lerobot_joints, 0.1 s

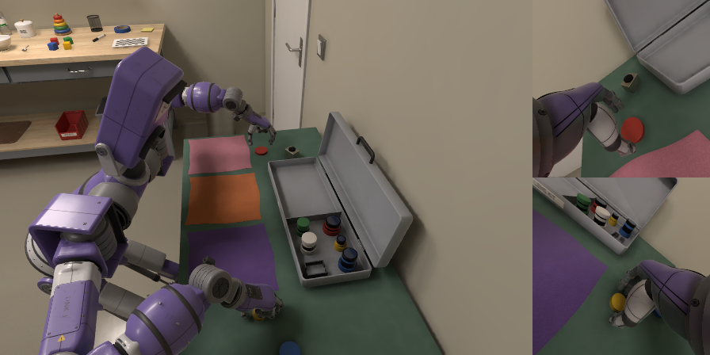R joints 124 76 -91 131 -117 58 -137, 479 -218 815, 0 0 -100, 94 34 0, 47, tips 15 16 124, 24 78 125, 6 78 125, -10 40 66. L joints 126 109 -87 115 77 -59 25, 412 505 851, -1 -1 -100, -97 -25 1, 68, tips 15 -5 125, 23 -88 125, 7 -88 125, -10 -40 66. Torso joints 263. Base. Camera 535 -638 1613, -7 77 -64, 100 9 0
{"right_j1.pos": 123.6, "right_j2.pos": 75.7, "right_j3.pos": -91.4, "right_j4.pos": 131.2, "right_j5.pos": -117.4, "right_j6.pos": 58.5, "right_j7.pos": -136.6, "right_grip.pos": 49, "right_thumb_x.pos": 14.9, "right_thumb_y.pos": 15.6, "right_thumb_z.pos": 124.3, "right_index_x.pos": 23.6, "right_index_y.pos": 77.8, "right_index_z.pos": 125.0, "right_middle_x.pos": 6.2, "right_middle_y.pos": 77.6, "right_middle_z.pos": 125.3, "right_ring_x.pos": -9.9, "right_ring_y.pos": 40.4, "right_ring_z.pos": 66.4, "left_j1.pos": 126.0, "left_j2.pos": 109.3, "left_j3.pos": -86.6, "left_j4.pos": 115.5, "left_j5.pos": 77.3, "left_j6.pos": -58.6, "left_j7.pos": 24.7, "left_grip.pos": 71, "left_thumb_x.pos": 15.0, "left_thumb_y.pos": -5.3, "left_thumb_z.pos": 124.5, "left_index_x.pos": 23.4, "left_index_y.pos": -87.7, "left_index_z.pos": 125.4, "left_middle_x.pos": 6.7, "left_middle_y.pos": -88.5, "left_middle_z.pos": 125.4, "left_ring_x.pos": -9.9, "left_ring_y.pos": -40.4, "left_ring_z.pos": 65.7, "t1.pos": 262.6, "forward.pos": 0.0, "left.pos": 0.0, "turn_left.pos": 0.0}

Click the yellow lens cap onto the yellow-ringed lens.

{"right_j1.pos": 123.5, "right_j2.pos": 75.7, "right_j3.pos": -91.4, "right_j4.pos": 131.1, "right_j5.pos": -117.4, "right_j6.pos": 58.4, "right_j7.pos": -136.7, "right_grip.pos": 39, "right_thumb_x.pos": 14.9, "right_thumb_y.pos": 20.7, "right_thumb_z.pos": 124.3, "right_index_x.pos": 23.6, "right_index_y.pos": 72.8, "right_index_z.pos": 125.0, "right_middle_x.pos": 6.2, "right_middle_y.pos": 72.7, "right_middle_z.pos": 125.3, "right_ring_x.pos": -9.9, "right_ring_y.pos": 40.5, "right_ring_z.pos": 65.8, "left_j1.pos": 126.0, "left_j2.pos": 109.3, "left_j3.pos": -86.6, "left_j4.pos": 115.5, "left_j5.pos": 77.3, "left_j6.pos": -58.7, "left_j7.pos": 24.7, "left_grip.pos": 71, "left_thumb_x.pos": 15.0, "left_thumb_y.pos": -5.2, "left_thumb_z.pos": 124.5, "left_index_x.pos": 23.4, "left_index_y.pos": -87.3, "left_index_z.pos": 125.4, "left_middle_x.pos": 6.7, "left_middle_y.pos": -88.6, "left_middle_z.pos": 125.4, "left_ring_x.pos": -9.9, "left_ring_y.pos": -40.6, "left_ring_z.pos": 65.6, "t1.pos": 262.6, "forward.pos": -0.1, "left.pos": 0.1, "turn_left.pos": 0.0}
